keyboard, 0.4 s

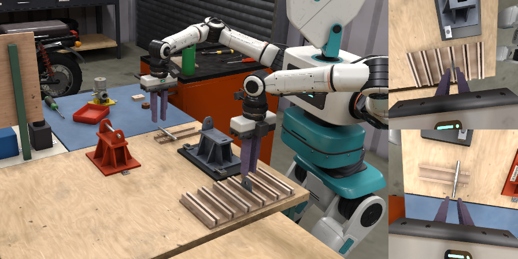R -104 674 1511, 0 100 0, -82 0 -57, 26. L 181 641 1100, 0 100 0, 82 0 57, 18. Camera 1583, 2 43 90, 100 -4 0

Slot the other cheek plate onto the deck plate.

L> f11 q1
